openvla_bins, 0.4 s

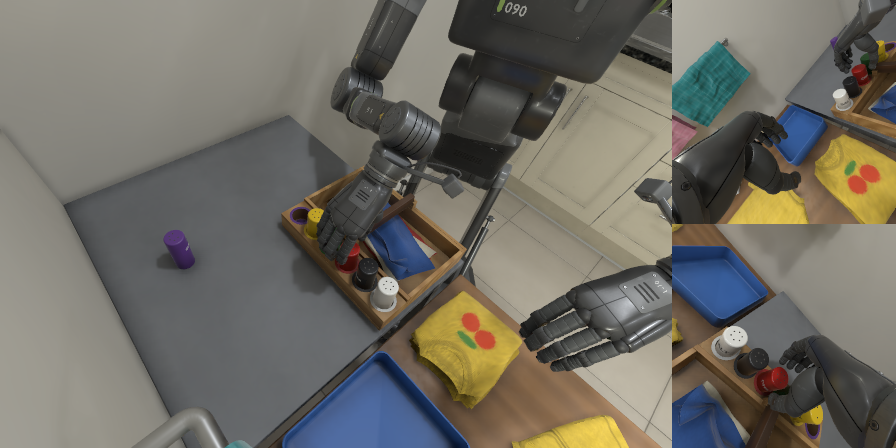R 28 39 621, -14 57 81, -65 57 -51, 48, tips 15 15 124, 21 78 126, 4 79 125, -13 79 121, -27 81 109. L 281 139 451, -25 64 73, 93 -6 37, 55, tips 15 -12 124, 21 -82 125, 4 -82 125, -13 -83 122, -27 -85 109. Base. Camera 608, 8 -62 -78

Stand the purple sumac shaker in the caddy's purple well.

115 117 110 129 125 128 139 128 127 128 128 129 128 128 129 128 128 129 128 128 129 128 128 128 128 128 128 128 147 128 128 128 128 128 128 128 128 128 128 128 128 128 128 128 128 128 128
